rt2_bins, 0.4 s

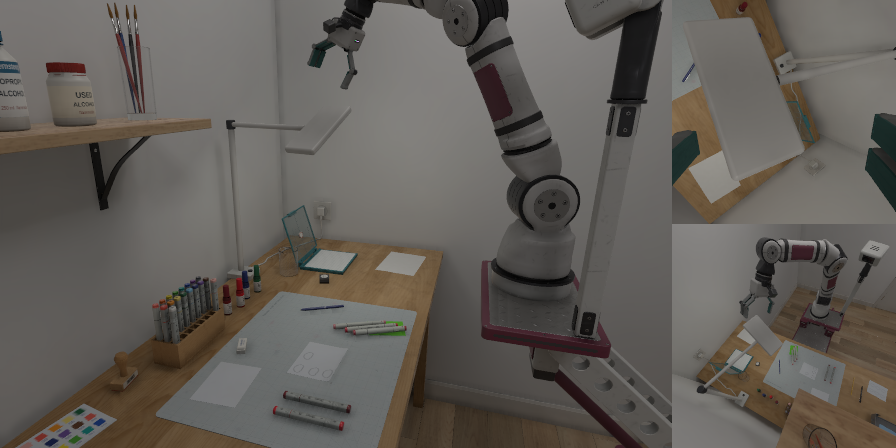R 769 -219 1429, 47 -10 -88, 79 -39 47, 120. Camera 361 958 1384, 30 -91 -29, -95 -31 0

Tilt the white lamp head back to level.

0 132 108 127 113 131 119 0
